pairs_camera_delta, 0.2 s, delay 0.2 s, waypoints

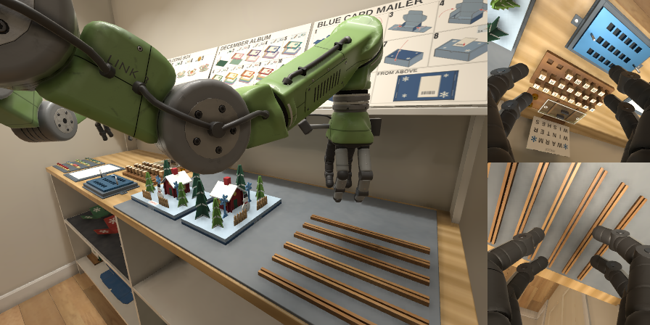R 198 50 447, 4 96 27, 15 -28 95, 50, tips 18 -33 147, 18 33 147, -18 33 147, -18 -33 146. L -475 -104 864, 5 88 47, -99 -1 11, 85, tips 18 50 147, 18 -51 146, -18 -51 146, -18 51 146. Base. Camera 348, -5 -96 -27

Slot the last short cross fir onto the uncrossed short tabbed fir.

done
